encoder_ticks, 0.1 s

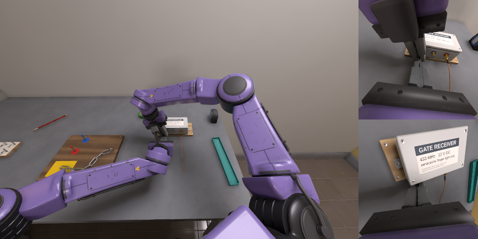R joints 117 25 52 81 79 110 39, 536 -209 905, -18 -29 -94, -49 -80 34, 7. L joints 89 2 78 99 -132 -74 -72, 504 -191 899, 73 -44 -52, -52 -85 0, 1. Torso joints 670. Base. Head -31 42. Camera 122 -42 1393, 64 -39 -67, -52 -85 0
3384,2334,2640,2973,2949,3301,2497,7,3064,2076,2940,3170,547,1205,1225,1,670,0,0,2048,1692,2524

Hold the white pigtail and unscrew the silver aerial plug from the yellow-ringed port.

3377,2235,2582,2888,2939,3393,2422,5,3064,2075,2940,3171,548,1203,1226,1,670,0,0,2048,1693,2525
